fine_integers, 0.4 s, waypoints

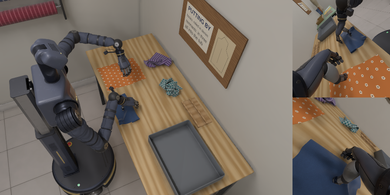R 454 11 21, 0 0 -100, 100 8 0, 79, tips 15 0 124, 21 93 125, 4 93 125, -12 94 121, -28 95 107. L 500 260 121, 0 0 -100, -8 100 0, 40, tips 15 -19 124, 21 -74 125, 4 -75 125, -12 -75 122, -28 -76 109. Base. Camera 181 -938 1414, 24 56 -79, 92 -38 1
45360,1112,2137,21250,23093,-7,7858,1499,-10,12421,2075,9350,12512,366,9346,12500,-1220,9408,12132,-2778,9482,10712,49951,25960,12149,1295,-31346,32,3998,1502,-1939,12428,2112,-7416,12528,401,-7459,12506,-1230,-7533,12196,-2769,-7648,10922,0,0,0

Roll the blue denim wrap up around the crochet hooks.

45402,1121,1724,21250,23090,8,7852,1505,-1,12423,2071,9366,12510,369,9362,12501,-1216,9424,12131,-2736,9450,10732,49936,25959,12158,1293,-31347,33,4020,1509,-1917,12429,2110,-7421,12525,403,-7464,12502,-1228,-7538,12192,-2766,-7666,10921,0,0,4
